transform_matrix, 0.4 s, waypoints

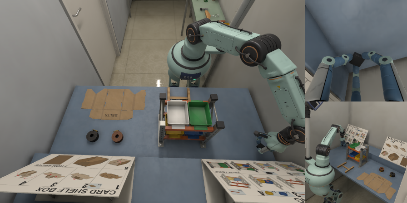R 563 313 66, 0 0 -100, -62 78 0, 27, tips 0 -18 145, 21 12 146, -19 11 146. Base. Camera 762 -240 842, -52 -3 -86, -3 100 -2
matrix: -0.782 -0.624 0.000 0.563 -0.624 0.782 -0.002 0.313 0.001 -0.002 -1.000 0.066; gripper: 0.027; thumb: 0.000 -0.018 0.145; index: 0.021 0.012 0.146; middle: -0.019 0.011 0.146
base: 0.000 0.000 0.000

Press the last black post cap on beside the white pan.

matrix: -0.847 -0.532 -0.001 0.558 -0.532 0.847 -0.002 0.228 0.002 -0.001 -1.000 0.175; gripper: 0.012; thumb: 0.000 -0.003 0.139; index: 0.000 0.002 0.135; middle: 0.003 0.000 0.134
